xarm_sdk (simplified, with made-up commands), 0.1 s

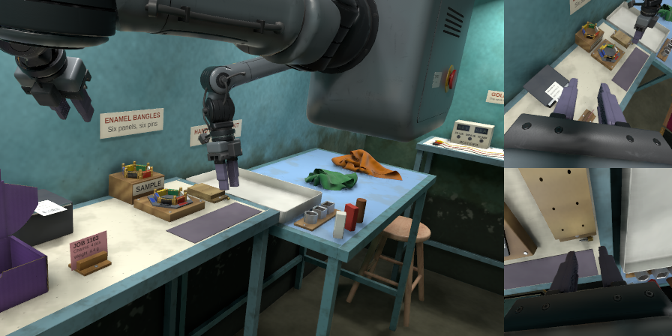R 434 -160 51, -26 0 -97, -2 -100 0, 35. L 450 305 288, 37 -64 -68, -87 -50 0, 34. Base. Camera -237 770 436, 52 -81 -28, -82 -56 9
right.set_servo_cartesian([434.2, -159.8, 51.0, 179.9, 15.0, -1.4])
right.set_gripper_position(314)
left.set_servo_cartesian([449.6, 304.7, 287.8, -180.0, -47.3, -59.9])
left.set_gripper_position(305)
base.move(0.0, 0.0, 0.0)

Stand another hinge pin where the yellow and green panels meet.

right.set_servo_cartesian([434.1, -159.8, 51.1, 179.9, 15.0, -1.4])
right.set_gripper_position(287)
left.set_servo_cartesian([449.4, 304.5, 287.9, -180.0, -47.2, -59.9])
base.move(-0.1, 0.1, 0.0)
